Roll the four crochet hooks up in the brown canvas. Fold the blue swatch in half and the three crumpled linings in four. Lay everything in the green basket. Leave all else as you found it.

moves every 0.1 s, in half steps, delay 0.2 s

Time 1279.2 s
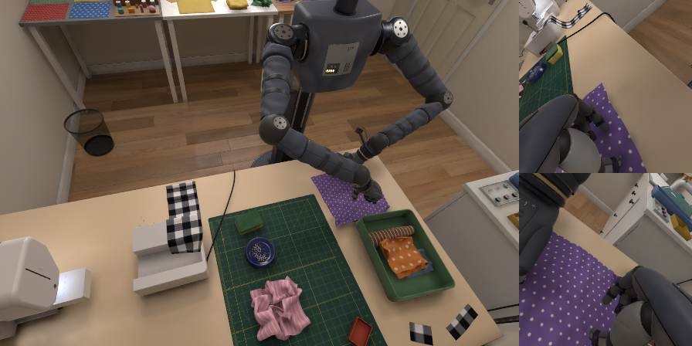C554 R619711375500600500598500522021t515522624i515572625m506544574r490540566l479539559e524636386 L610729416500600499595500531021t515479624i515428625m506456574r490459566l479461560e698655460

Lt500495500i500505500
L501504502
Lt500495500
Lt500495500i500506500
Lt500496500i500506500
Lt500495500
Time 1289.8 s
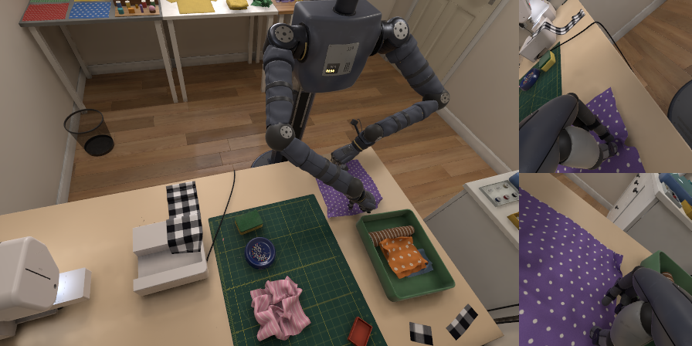C554 R621729375500600500598500519017t515524624i515569625m506544574r490540566l479539559e530647390 L606727427501600499595500531000t515462625i516448626m506455563r490457556l478458551e699658466

Rt500505500i500495500
Rt500505500i500495500
R498506501t500505500i500495500
Rt500505500i500494500
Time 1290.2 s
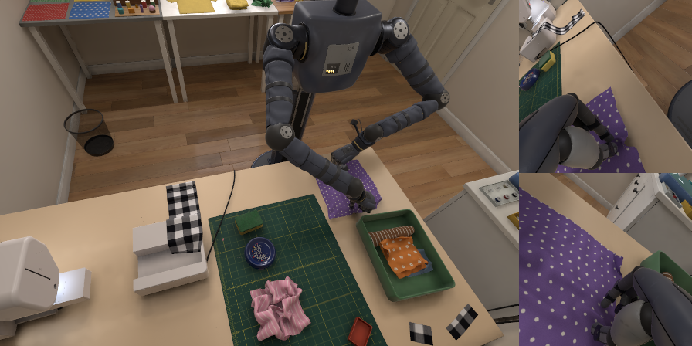C554 R621729375500600500598500519010t515529625i515565626m506544574r490540566l479539559e530647390 L606727427501600499595500531000t515462625i516448626m506455563r490457556l478458551e699658466

Rt500505500i501494500
Rt500506500i501494500
Rt500506500i501494500
Rt500506500i501494500
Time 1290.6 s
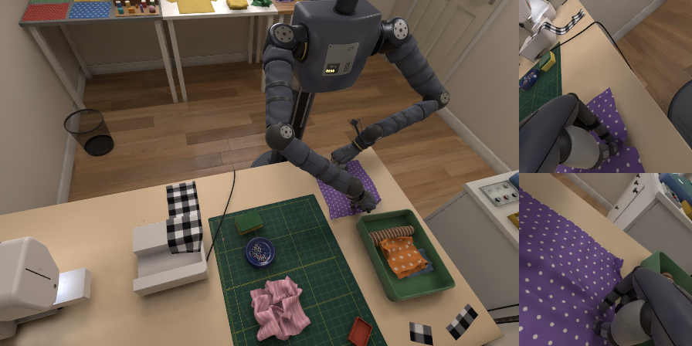C554 R621729375500600500598500519002t515534625i516559626m506544574r490540566l479539559e530647390 L606727427501600499595500531000t515462625i516448626m506455563r490457556l478458551e699658466

Rt500506499i501494499
R498506501t500507500i501493499
Rt500508499i501493498
Rt500502499
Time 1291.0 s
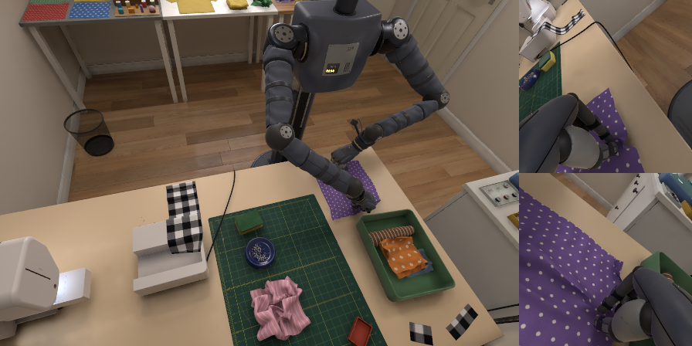C554 R621729375500600500598500519000t515538625i517554626m506544574r490540566l479539559e530647390 L606727427501600499595500531000t515462625i516448626m506455563r490457556l478458551e699658466

R500506500t500504498i500496499
Rt501509497i501492498m500500499r500500499
R500504500t501514496i502488496m500500497r500500497l500500498
Rt501516495i502486495l501500497
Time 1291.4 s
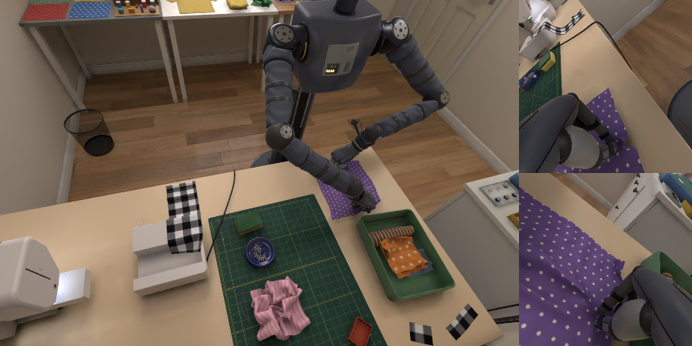C554 R621729375500600500598500519000t515539625i516553626m506544574r490540566l479539559e530647390 L606727427501600499595500531000t515462625i516448626m506455563r490457556l478458551e699658466

Rm500500497r500500497
Rm500500497r500500497l501501497
Rm500500497r500500497
Rm500500497r500500497l500500498
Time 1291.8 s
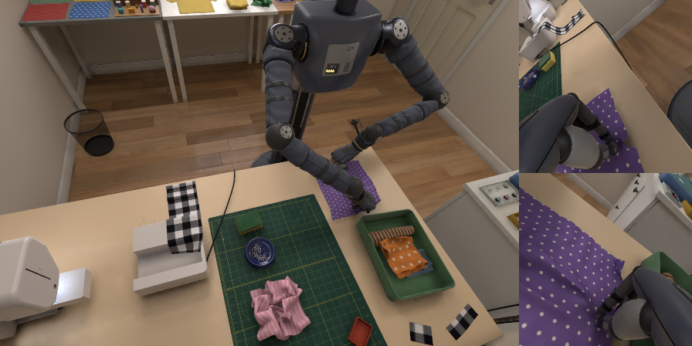C554 R621728375500600500598500519000t515539625i516553626m506544570r490540562l479539556e530647390 L606727427501600499595500531000t515462625i516448626m506455563r490457556l478458551e699658466

Rm500500497r500500497l500500498
Rm500500497l500500498
Rm500500497r500501498l500501498
Rm500500497r500501498
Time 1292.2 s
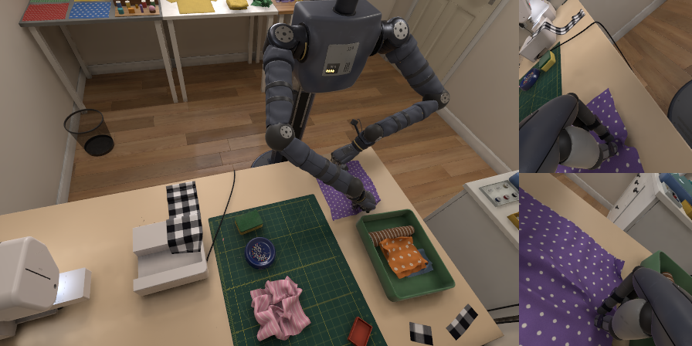C554 R621728375500600500598500519000t515539625i516553626m506544567r490540559l479540553e530647390 L606727427501600499595500531000t515462625i516448626m506455563r490457556l478458551e699658466

Rl500501499
Rm500501498r500501499l500501499
R500506500
Rr499501499l500501499
R500504500r499501499
hold
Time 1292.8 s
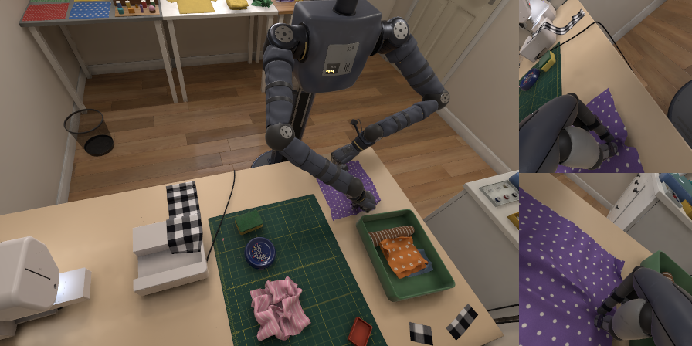C554 R621728375500600500598500519000t515539625i516553626m506545563r490542556l478542551e530647390 L606727427501600499595500531000t515462625i516448626m506455563r490457556l478458551e699658466

Rr500502499
hold
Rr500501500
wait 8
Rt502521492i503480492
Rt503525490i505477490
Ri504476489
hold
R498498501 L500494500
R498492501 L500488500
R500484500t503525490 L500484500
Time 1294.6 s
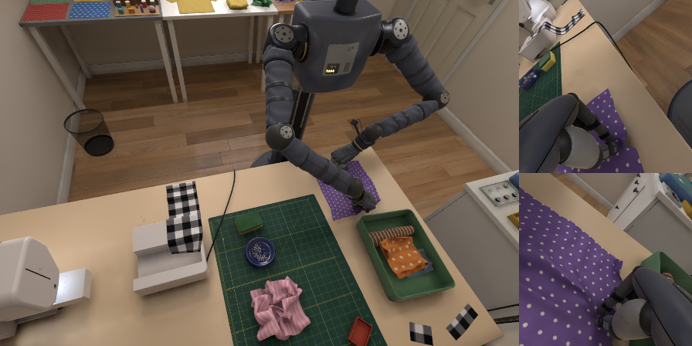C554 R621729375500600500598500519000t514540625i517553626m506545563r490543556l478542551e530647390 L606727427501600499595500531000t515462625i516448626m506455563r490457556l478458551e699657466

R502480499 L500482500
R500476500 L500480500
R500476500 L500478500
R500474500 L500476500
